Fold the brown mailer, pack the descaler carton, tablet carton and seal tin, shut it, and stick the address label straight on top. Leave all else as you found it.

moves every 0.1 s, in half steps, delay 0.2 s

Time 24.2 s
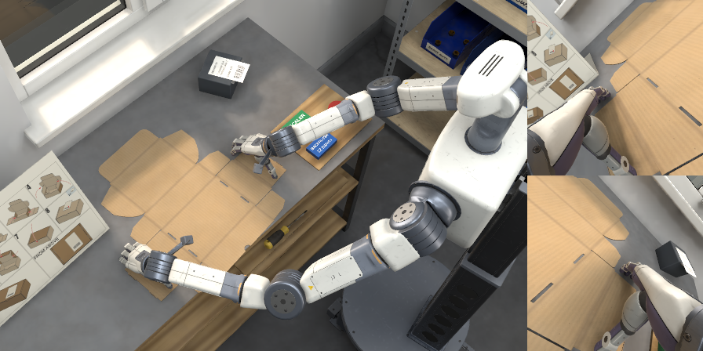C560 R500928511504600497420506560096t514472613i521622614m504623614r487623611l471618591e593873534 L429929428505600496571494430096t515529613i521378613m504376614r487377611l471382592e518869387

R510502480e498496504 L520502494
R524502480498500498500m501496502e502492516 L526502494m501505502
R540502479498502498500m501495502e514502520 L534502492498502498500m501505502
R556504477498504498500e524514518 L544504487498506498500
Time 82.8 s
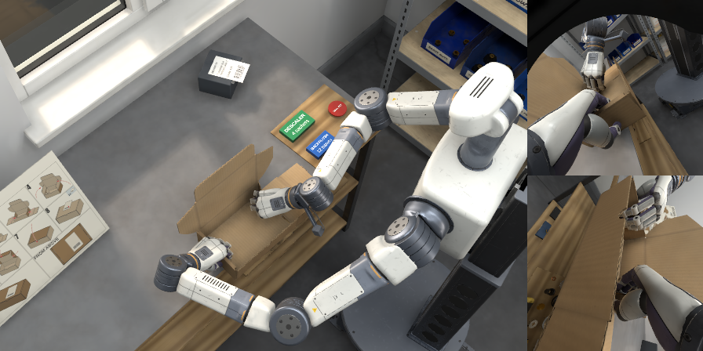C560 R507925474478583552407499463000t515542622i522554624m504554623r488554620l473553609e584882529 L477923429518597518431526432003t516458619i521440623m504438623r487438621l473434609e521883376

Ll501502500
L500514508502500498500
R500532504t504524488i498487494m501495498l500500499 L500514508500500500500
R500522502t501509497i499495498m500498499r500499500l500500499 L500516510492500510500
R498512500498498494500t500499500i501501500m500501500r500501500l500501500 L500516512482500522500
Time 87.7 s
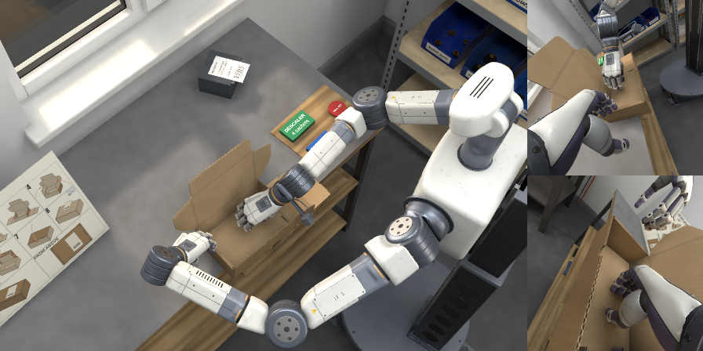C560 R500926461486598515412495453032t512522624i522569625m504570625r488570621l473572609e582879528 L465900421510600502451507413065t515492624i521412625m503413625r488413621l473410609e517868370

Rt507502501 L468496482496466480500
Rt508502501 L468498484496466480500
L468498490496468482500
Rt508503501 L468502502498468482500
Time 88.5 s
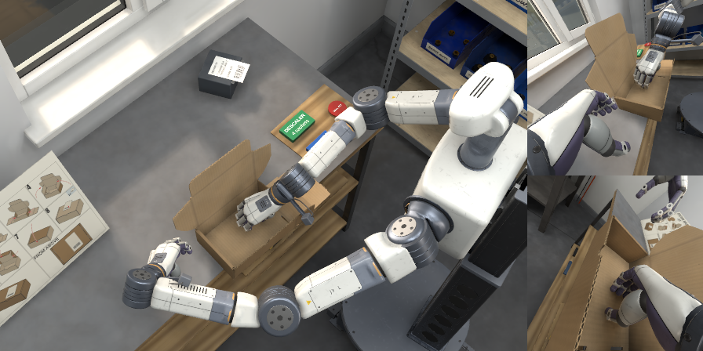C560 R500926461486598516412495453031t513523625i522569625m504570625r488570621l473572609e582879528 L455897417536593509500510400068t515495625i521412625m503411625r488411621l473410609e512865377

L466510532500468480500
Rt509503500 L468510532500468482500
L480510536500470484500
Rt510504501 L498512536502474488500
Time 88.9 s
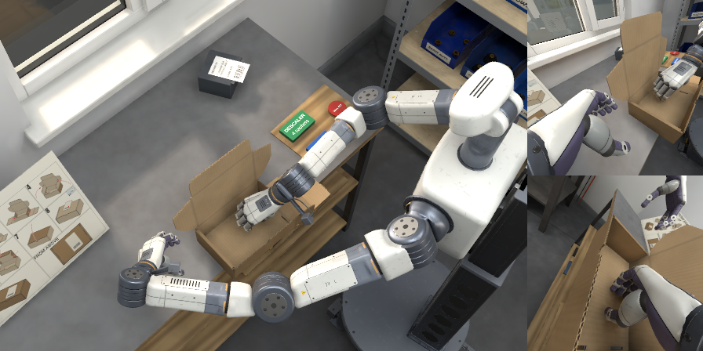C560 R500926461487598516412496453031t514523624i522569625m504570625r488570621l473572609e582879528 L449897424546587519525508404068t515495625i521412625m503411625r488411621l473410609e509863384

L520512528502480492500e533538444
L536510518500484496500
Rt510504500 L544510501500490498500
L544508487500496498500
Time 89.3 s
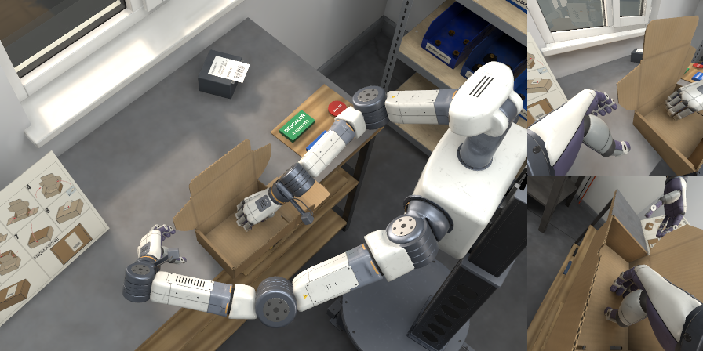C560 R500926461486598516412495452031t514523625i522569625m504570625r488570621l473572609e582879528 L449898432549582529544505410068t515495625i521412625m503411625r488411621l473410609e512869380

L540508473498498498500
L540508467498498498500
L542508471498496496500
Rt510505499 L546504481498490496500
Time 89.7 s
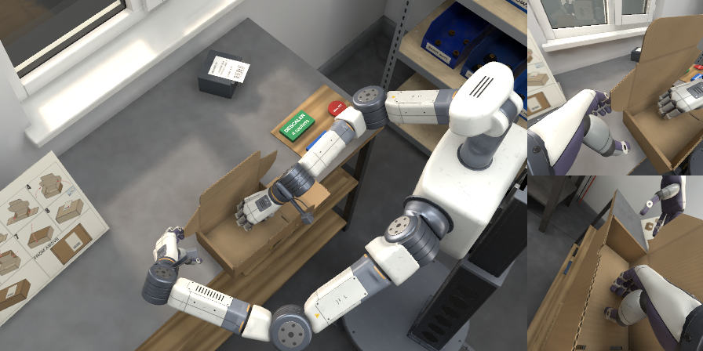C560 R500925461487598516412496452031t515524625i522569625m504570625r488570621l473572609e582879528 L459899430548582530549504413069t515495625i521409625m503411625r488411621l473410609e521872366

L544494499496484496500i501505501
L542486513496480496500i501506501e537450440
Rt508505500 L532480528498480496500i501506501e525448456
L523480538498480498500i502505500e512458474
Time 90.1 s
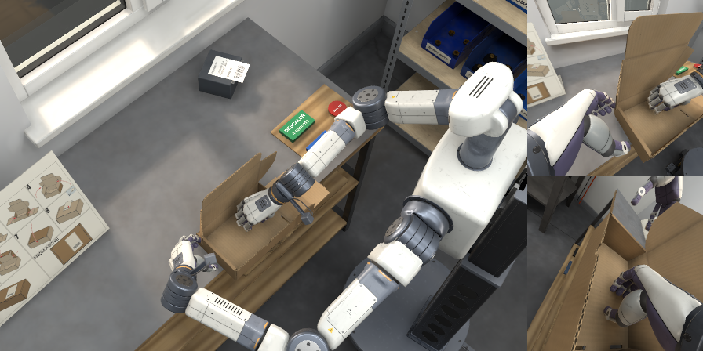C560 R500926461487598516412496452031t516524624i522569625m504570625r488570621l473572609e582879528 L469899426547582532556501417070t515495625i520409625m503411625r488411621l473410609e529867352

L515482544498482498500e506472486
L509484542500484498500e500478494
L500490520502488498500i501499500e502482494
L492498492500492500500t500496500i501501500m501504500r500504500l500503500
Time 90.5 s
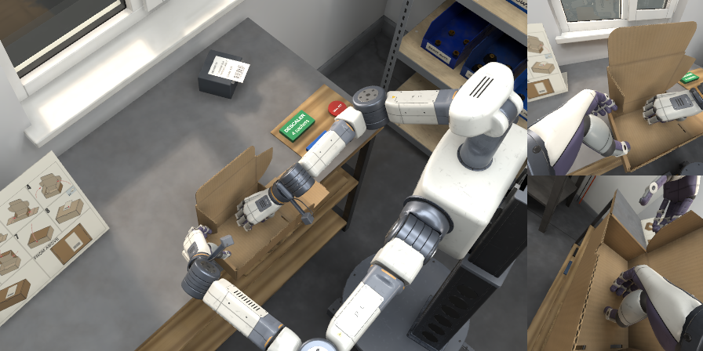C560 R500926461487598516412496452030t516524624i522569625m504570625r488570621l473572609e582879528 L475894433543582537568498426066t515495625i521415626m503411625r488411621l473410609e533858345

Rt507505500 L483504462500500506500t500493500i500504500m501502500
L475502444498508512500t501483499i499509500m500505500e514474484
L467498438494514518500t501474496i499513499m500507499l499498499e510500492
Rt507504500 L465496442492518524500t500505500i500495500m500501500
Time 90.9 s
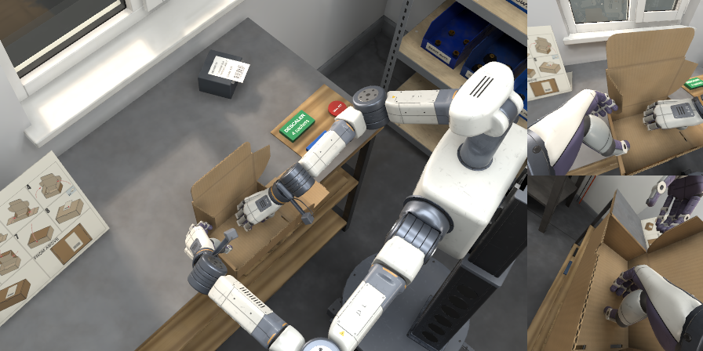C560 R500926461487598516412496452030t516524624i522569625m504570625r488570621l473572609e582879528 L475892432539583540572499430061t515491625i521417625m504414625r488414621l474415610e534852343

L467494448490518524500l499497499
L471496456490516522500t499516501i500491500l499496499
L476498470494512516500l499497499
Rt506504500 L484502484496508508500l499496499
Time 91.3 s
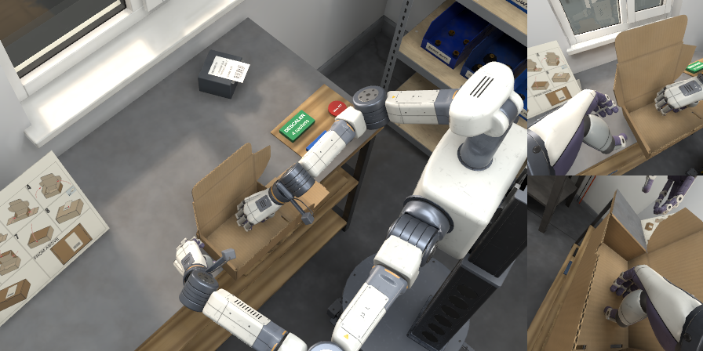C560 R500926461487598515412495452030t516524624i522569625m504570625r488570621l473572609e582879528 L469891420530590531563506422053t515485624i521418626m504416625r488415621l474416611e536853341

L490502494498504504500
Ll499497499
L494506500
hold
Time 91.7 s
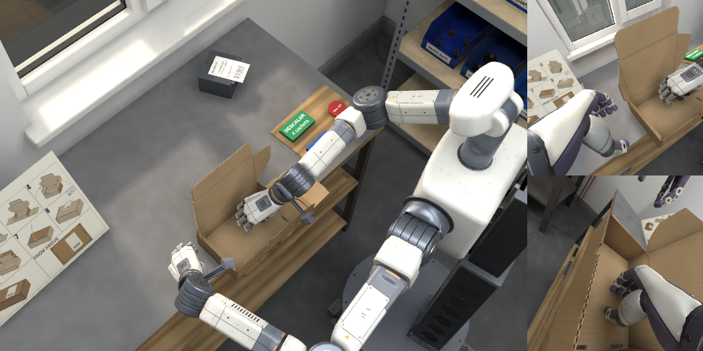C560 R500926461487598515412495452030t516524624i522569625m504570625r488570621l473572609e582879528 L466890415523594526557509418060t515491624i521416625m504416625r488415621l473414610e536853342

hold
Le502524504
Ll499497499e500550512
Ll499496499e500570520
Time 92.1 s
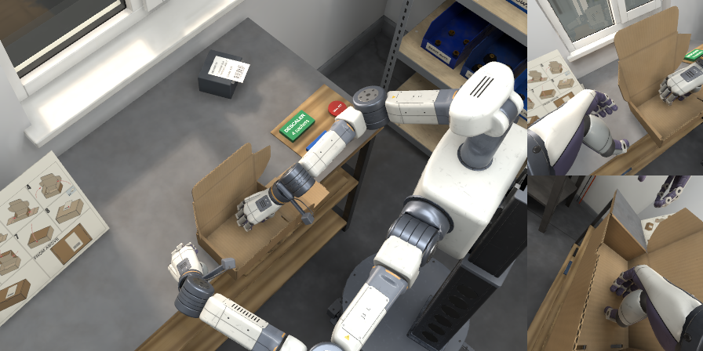C560 R500926461487598515412495452030t515524624i522569625m504570625r488570621l473572609e582879528 L466890415523594526557509418060t515491624i521416625m504416625r488415621l473416611e536853342

Rt506504501 Ll499497499e498574528
Ll499496499e496570534
L494504500e493566538
Rt506504500 Ll499497499e493558538
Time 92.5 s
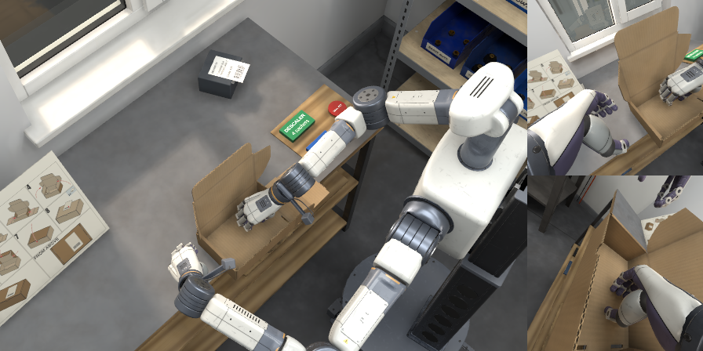C560 R500926461487598515412495452030t515524624i522569625m504570625r488570621l473572609e582879528 L466890415523594527557509418060t515491624i521416625m504416625r488415621l473415610e536867346

Ll499498499
hold
Rt506504499 Ll500498499
hold
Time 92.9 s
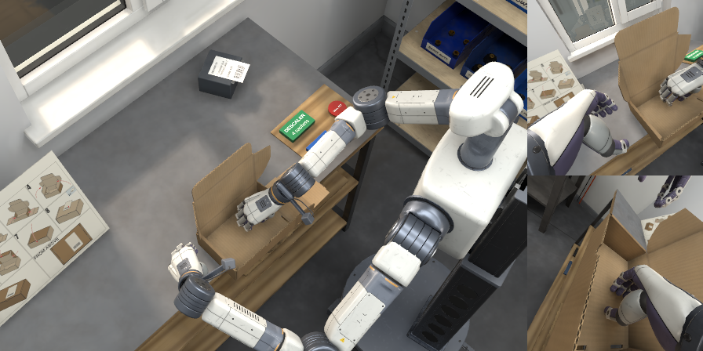C560 R500925461487598515412495452030t515524625i522569625m504570625r488570621l473572609e582879528 L466890415523594527557509418060t515491624i521416625m504415625r488415621l473414610e535878352

hold
R504502500498504502500t506499500i499504500m500504500r500504500l500503500 L508508504498510510500t500490500i500510500m500509500r500510500l499503499
R512470494498506502500t506496500i499507500m500506500r500507500l500506500e498484514 L524512508496522520500t500487500i500512500m500512500r500512500l499505499
R520440490498508504500t503492500i500507500m500507499r500507500l500507500e492470518 L536512510496528524500t500488500i500512500m500512500r500512500l499506499
